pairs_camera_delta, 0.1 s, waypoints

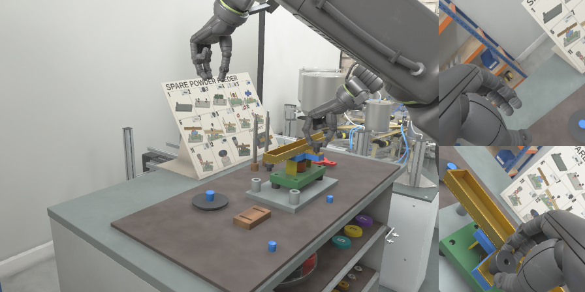R 243 -10 907, -5 95 32, -88 -19 43, 19, tips 13 24 104, 21 56 105, 5 54 105, -8 36 47, -18 35 43. L -11 -143 737, 0 96 29, 75 19 -64, 25, tips 13 -21 105, 20 -58 105, 5 -58 105, -8 -34 56, -18 -33 50. Base. Camera 397, 0 -96 -29

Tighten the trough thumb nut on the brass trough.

R: position x=+1 y=+0 z=+0 rotation rx=-0.3 ry=-0.7 rz=-0.2 grip=-15 thumb thumb_x=+0 thumb_y=+1 thumb_z=+0 index index_x=+0 index_y=-1 index_z=+0 middle middle_x=+1 middle_y=+0 middle_z=+0 ring ring_x=+0 ring_y=-2 ring_z=+1 little little_x=+1 little_y=-1 little_z=+1 | L: position x=-1 y=+0 z=+0 rotation rx=-0.2 ry=-0.2 rz=+0.3 grip=+1 thumb thumb_x=+0 thumb_y=+1 thumb_z=+0 index index_x=+1 index_y=+0 index_z=+1 middle middle_x=+0 middle_y=+0 middle_z=+0 ring ring_x=+0 ring_y=+0 ring_z=+0 little little_x=+0 little_y=+0 little_z=+0 | base forward=+0 left=+1 turn_left=+0.0
